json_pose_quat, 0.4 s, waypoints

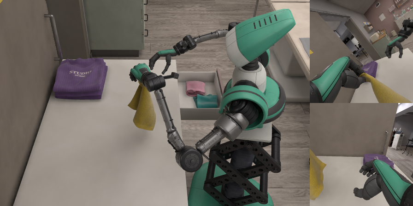R 493 -132 1043, 20 62 -76, 97 -3 24, 50, tips 15 14 124, 21 79 125, 4 79 125, -13 80 121, -28 81 109. L 503 132 1180, 31 -40 -86, -55 67 -51, 0, tips 14 -39 125, 22 -51 126, 6 -50 126, -12 -47 121, -27 -49 109. Base. Camera 134 1310 2139, 19 -72 -67, -97 -26 1
{"right": {"position": [0.493, -0.132, 1.043], "rotation": [0.149, -0.644, -0.681, -0.315], "gripper": 0.050, "thumb": [0.015, 0.014, 0.124], "index": [0.021, 0.079, 0.125], "middle": [0.004, 0.079, 0.125], "ring": [-0.013, 0.080, 0.121], "little": [-0.028, 0.081, 0.109]}, "left": {"position": [0.503, 0.132, 1.180], "rotation": [0.084, -0.323, 0.909, -0.248], "gripper": 0.000, "thumb": [0.014, -0.039, 0.125], "index": [0.022, -0.051, 0.126], "middle": [0.006, -0.050, 0.126], "ring": [-0.012, -0.047, 0.121], "little": [-0.027, -0.049, 0.109]}, "base": [0.000, 0.000, 0.000]}

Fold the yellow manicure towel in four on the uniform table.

{"right": {"index": [0.021, 0.079, 0.126]}, "left": {"position": [0.503, 0.133, 1.181], "rotation": [0.062, -0.241, 0.934, -0.255], "thumb": [0.021, -0.082, 0.100], "index": [0.018, -0.025, 0.113], "middle": [0.005, -0.038, 0.119], "ring": [-0.012, -0.048, 0.122], "little": [-0.027, -0.050, 0.109]}}
